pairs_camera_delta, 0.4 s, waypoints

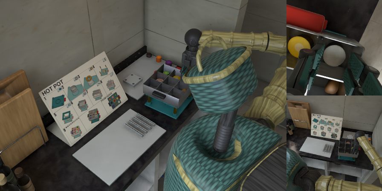R 238 -99 1536, 0 74 67, 83 37 -42, 44. Base. Camera 1121, -1 -74 -67

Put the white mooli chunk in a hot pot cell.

position x=-2 y=-15 z=-10 rotation rx=+0.0 ry=+0.1 rz=-0.1 | base forward=+0 left=+0 turn_left=+0.0
